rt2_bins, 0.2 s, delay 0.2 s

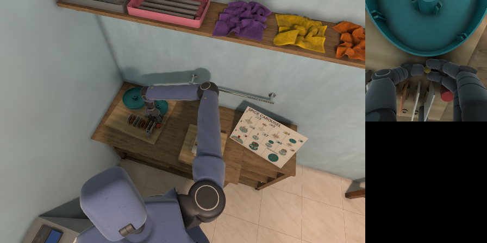R 814 -115 11, 0 -2 -100, -49 -87 1, 4, tips 0 -15 158, 15 9 160, -15 13 160. Base. Camera 25 -134 1371, 46 -13 -88, -27 -96 0

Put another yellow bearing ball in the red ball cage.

0 124 120 143 128 128 124 253 128 128 128 128 128 128 128 128 128 128 128 128
